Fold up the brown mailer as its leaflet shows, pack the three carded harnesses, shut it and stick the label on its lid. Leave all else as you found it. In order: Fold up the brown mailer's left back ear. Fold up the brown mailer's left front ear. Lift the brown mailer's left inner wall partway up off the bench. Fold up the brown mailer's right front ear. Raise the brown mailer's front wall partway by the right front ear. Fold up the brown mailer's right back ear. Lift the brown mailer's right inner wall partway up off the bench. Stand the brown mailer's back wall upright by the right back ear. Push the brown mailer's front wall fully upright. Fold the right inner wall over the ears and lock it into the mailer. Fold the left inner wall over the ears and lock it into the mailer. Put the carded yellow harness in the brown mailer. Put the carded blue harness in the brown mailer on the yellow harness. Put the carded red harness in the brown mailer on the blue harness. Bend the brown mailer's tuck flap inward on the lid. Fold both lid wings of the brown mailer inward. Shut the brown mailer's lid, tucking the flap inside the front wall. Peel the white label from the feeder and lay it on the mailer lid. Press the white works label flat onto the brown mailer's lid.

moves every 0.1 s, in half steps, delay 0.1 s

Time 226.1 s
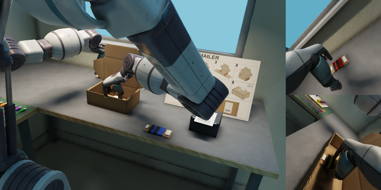C526 R469642509504599513408499539030t520526653i522596654m509556579e550577399 L438629582485599504472500404066t521500653i521384655m509445593e368575465

hold
R502506499t501508499i501491499
Rt500501500i501500500
Rt500499500i500501500
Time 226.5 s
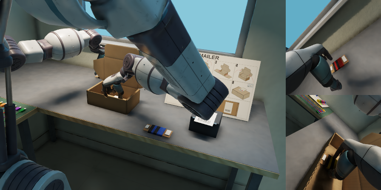C526 R469642509504599513408499539031t520525653i521596654m509556579e550577399 L438629582485599504472500404066t521500653i521384655m509445593e368575465

hold
Rt501499500i499500500
Rt501498500i500501500
Rt501494500i500504500m500500501
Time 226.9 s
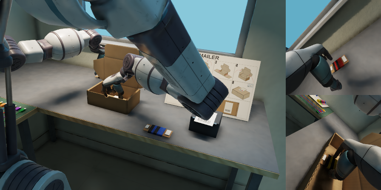C526 R469642509504599513408499539033t519524653i521599655m509556579e550577400 L438629582485599504472500404066t521500653i521384655m509445593e368575465

Rt502486500i501509500m500499506
Rt503481500i501511500m500500507
Rt503476500i500511500m500500507
Rt504476499i500510500m500500507
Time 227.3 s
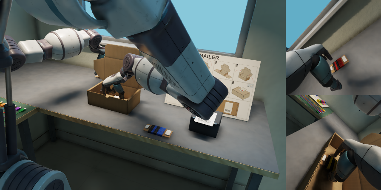C526 R469642509504599513408499539050t520512653i522609655m509555585e550577400 L438629582485599504472500404066t521500653i521384655m509445593e368575465

Rt503478498i499509500m500499506
Rt503485498i500504500m500499505
Rt502493499
Rt498505501
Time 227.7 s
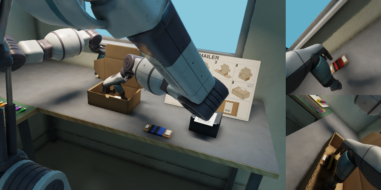C526 R469642509504599513408499539079t524487651i521618655m509554592e550578399 L439629582485599504472500404066t521500653i521384655m509445593e368575465

Rt497516503i500494501m500500499
Rt498522504i501487502m500499496
Rt500525503i501482502
R500484500t501518501i501488500m500500496 L500502500
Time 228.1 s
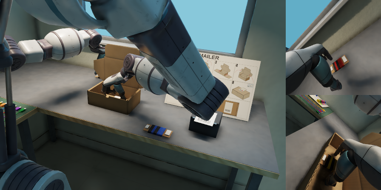C526 R469642509504599513408499539061t521500654i522610656m509554590e551577399 L438629582485599504472500404066t521500653i521384655m509445593e368575465

R500450500t501511500i500495500m500500496
R501416502t500488498i499515498m500501505
R502398501t499485499
R510412489500506500500
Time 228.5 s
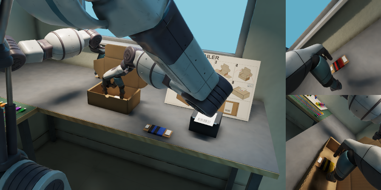C526 R469630509504599513408498539054t522507654i522609656m509554590e553575400 L438629582485599504472500404066t521500653i521384655m509445593e368575465

R526430472498520501500
R539456459498530501500
R547478450498538501500
R548494448500540500500
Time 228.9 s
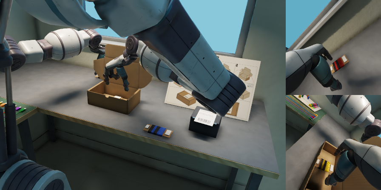C526 R475618503506599512415499552066t521499654i521616655m509555593e560571396 L438629582485599504472500404066t521500653i521384655m509445593e368575465

R548498446500540500500
R548498448500540500500
R548498448498540501500
R550500447498540501500
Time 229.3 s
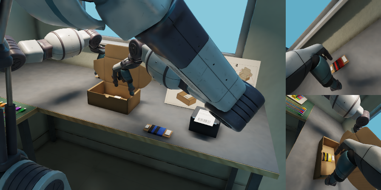C526 R485617493508599510433498574066t521499654i521616655m509555593e566573381 L438629582485599504472500404066t521500653i521384655m509445593e368575465

R548500448499540498500
R548500448499540498500
R548500446498540499500
R548498448498540499500
